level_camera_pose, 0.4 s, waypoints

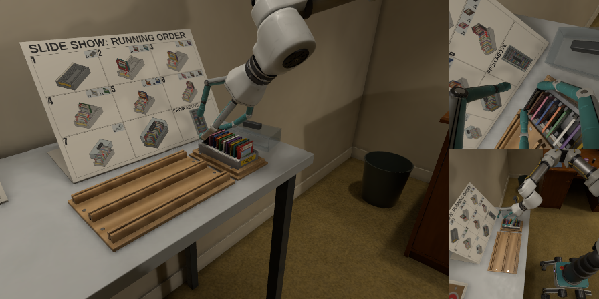R -39 281 688, -50 72 48, 52 69 -50, 56, tips 0 -34 199, 30 17 200, -30 17 200. Base. Camera 350, 0 45 89, 100 0 0
R490570422450572548552569450056t500500500i500500500m500500500 B500500500

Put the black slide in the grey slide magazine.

Rt500496500i499501499m500501500
